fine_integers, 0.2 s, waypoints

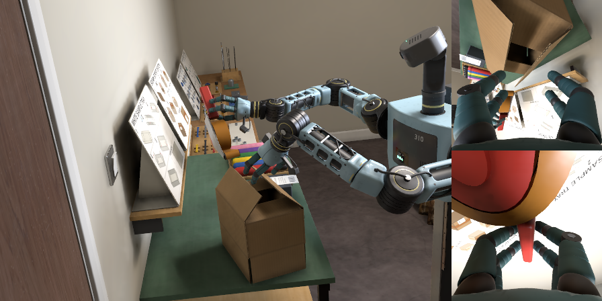R 564 -525 1218, 91 -39 13, 19 68 71, 16, tips 18 -14 130, 19 18 131, -19 16 131, -19 -16 131. L 566 -104 1137, 22 -60 -77, 94 35 0, 64, tips 19 40 131, 19 -40 131, -19 -40 131, -19 40 131. Base. Camera 1062 1178 1756, -28 -89 -37, -94 33 -11
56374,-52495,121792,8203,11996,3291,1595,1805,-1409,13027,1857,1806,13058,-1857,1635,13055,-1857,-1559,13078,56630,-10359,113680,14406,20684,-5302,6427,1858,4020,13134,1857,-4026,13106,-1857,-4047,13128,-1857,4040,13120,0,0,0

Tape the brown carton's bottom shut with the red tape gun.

56184,-52999,116942,8931,11896,3958,126,1814,616,12103,1857,-1276,11457,-1857,-1625,11223,-1857,1642,11312,55871,-10575,109507,14433,20650,-5232,6378,1858,3999,13134,1857,-3990,13105,-1857,-4060,13122,-1857,4075,13122,-6,7,-2
